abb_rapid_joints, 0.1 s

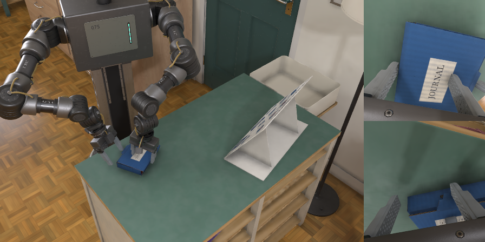R joints 80 31 -107 116 -50 -31 118, 476 -114 809, 29 31 -90, -73 69 0, 80. L joints 87 -2 -109 69 -67 11 -61, 531 -6 819, -10 -11 -99, -69 -71 15, 79. Torso joints 718. Base. Camera 1565 -201 1972, -69 25 -68, 35 94 -1
T_ROB_R: MoveAbsJ [80.0,31.4,-106.9,116.5,-50.3,-30.7,117.7], vmax, fine, tool0;
T_ROB_R: g_MoveTo 79.9;
T_ROB_L: MoveAbsJ [86.9,-1.7,-108.7,69.3,-67.1,11.0,-61.4], vmax, fine, tool0;
T_ROB_L: g_MoveTo 79.3;
Set_torso [718.1];
Set_base [0.0,0.0,0.0];

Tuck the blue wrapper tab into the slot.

T_ROB_R: MoveAbsJ [79.8,30.4,-106.8,114.9,-50.3,-30.4,117.5], vmax, fine, tool0;
T_ROB_R: g_MoveTo 80.1;
T_ROB_L: MoveAbsJ [86.1,-2.8,-109.8,68.6,-66.9,9.4,-60.9], vmax, fine, tool0;
T_ROB_L: g_MoveTo 79.5;
Set_torso [717.0];
Set_base [0.1,0.0,0.0];
